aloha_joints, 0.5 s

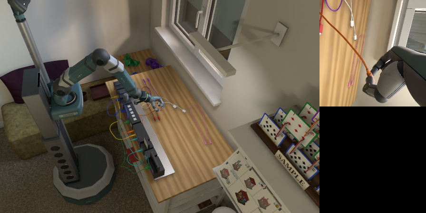R joints 11 44 110 -31 -65, 675 -144 1005, 42 -64 -65, 81 58 -5, 2, tips 20 33 108, 19 54 109, 6 45 63. Torso joints 758. Base. Camera 282 -1234 2351, 21 63 -75, 96 -28 4
[0.192, 0.767, 1.922, -0.536, -1.138, 0.02, 0.020, 0.033, 0.108, 0.019, 0.054, 0.109, 0.006, 0.045, 0.063, 0.758, 0.000, 0.000, 0.000]

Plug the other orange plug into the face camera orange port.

[0.190, 0.308, 2.239, -0.250, -1.237, 0.00, 0.020, 0.047, 0.099, 0.023, 0.038, 0.097, 0.006, 0.045, 0.063, 0.758, 0.000, 0.000, 0.000]
